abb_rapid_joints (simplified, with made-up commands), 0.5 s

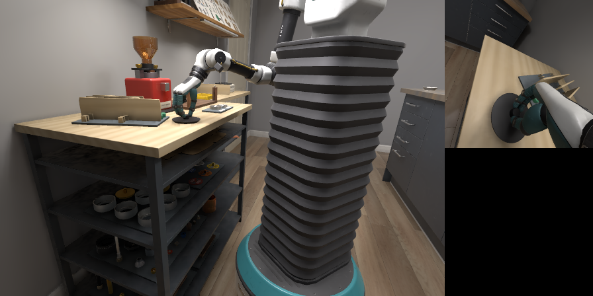R joints -3 9 108 13 -68 -7, 429 -256 870, 1 -1 -100, 99 16 0, 15, tips 15 31 125, 24 61 126, 6 61 125, -10 42 56, -22 42 51. Torso joints 454. Base. Camera 720 560 1025, -46 -83 -32, -88 48 2
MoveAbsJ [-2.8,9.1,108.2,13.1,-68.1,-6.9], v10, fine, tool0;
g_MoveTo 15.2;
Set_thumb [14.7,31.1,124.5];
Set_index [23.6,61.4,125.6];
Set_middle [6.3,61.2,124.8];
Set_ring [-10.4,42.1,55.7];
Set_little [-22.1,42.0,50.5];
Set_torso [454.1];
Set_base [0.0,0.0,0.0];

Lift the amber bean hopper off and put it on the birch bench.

MoveAbsJ [-2.8,9.0,107.9,13.1,-68.1,-7.0], v10, fine, tool0;
g_MoveTo 84.8;
Set_thumb [14.7,-7.7,123.5];
Set_index [23.6,101.5,124.5];
Set_middle [6.3,101.6,125.4];
Set_ring [-10.4,40.5,61.4];
Set_little [-21.7,39.8,55.2];
Set_base [0.1,0.0,0.0];
